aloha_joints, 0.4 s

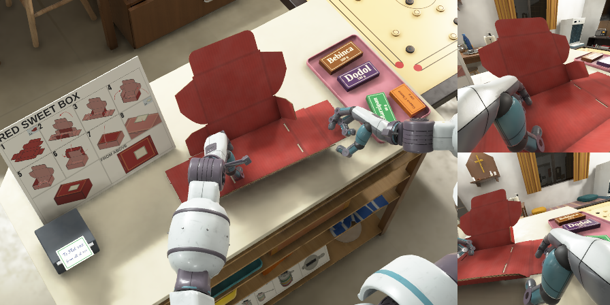R joints 44 59 -53 121 10 -40 111, 628 -152 18, 25 66 -71, 94 -35 1, 35, tips 23 20 139, 23 96 141, 8 54 93. L joints 57 43 -46 99 59 -50 32, 729 124 9, -10 -43 -90, -97 25 -1, 34, tips 24 -20 138, 23 -96 141, 9 -54 93. Torso joints 485. Base. Camera -32 662 1627, 42 -29 -86, -55 -84 1
[0.990, 0.759, -0.810, 1.727, 1.023, -0.869, 0.555, 0.29, 0.024, -0.020, 0.138, 0.023, -0.096, 0.141, 0.009, -0.054, 0.093, 0.765, 1.024, -0.927, 2.117, 0.166, -0.703, 1.941, 0.29, 0.023, 0.020, 0.139, 0.023, 0.096, 0.141, 0.008, 0.054, 0.093, 0.485, 0.000, 0.000, 0.000]

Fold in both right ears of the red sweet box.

[0.981, 0.749, -0.818, 1.709, 1.014, -0.856, 0.547, 0.27, 0.020, -0.023, 0.139, 0.022, -0.095, 0.142, 0.009, -0.054, 0.093, 0.776, 0.955, -0.933, 2.118, 0.153, -0.765, 1.921, 0.29, 0.023, 0.021, 0.139, 0.023, 0.096, 0.141, 0.008, 0.054, 0.093, 0.484, 0.000, 0.000, 0.000]
